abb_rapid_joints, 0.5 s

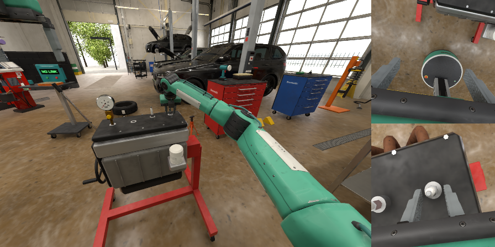R joints 95 17 -71 55 64 -90 39, 842 -165 41, 43 -4 -90, -10 -100 0, 37. L joints 148 16 -136 50 145 -111 21, 614 235 337, 0 0 -100, 0 -100 0, 110. Torso joints 446. Camera 142 -29 335, 84 -28 -47, -32 -95 0
T_ROB_R: MoveAbsJ [94.6,17.3,-70.8,54.8,64.5,-89.6,39.5], vmax, fine, tool0;
T_ROB_R: g_MoveTo 36.5;
T_ROB_L: MoveAbsJ [148.0,15.9,-135.7,49.6,144.8,-111.3,21.0], vmax, fine, tool0;
T_ROB_L: g_MoveTo 110.0;
Set_torso [445.5];

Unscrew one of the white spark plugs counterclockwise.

T_ROB_R: MoveAbsJ [97.8,3.3,-75.0,33.5,55.4,-99.8,75.5], vmax, fine, tool0;
T_ROB_R: g_MoveTo 0.0;
T_ROB_L: MoveAbsJ [148.1,16.1,-135.7,50.0,144.8,-111.0,21.2], vmax, fine, tool0;
Set_torso [447.0];
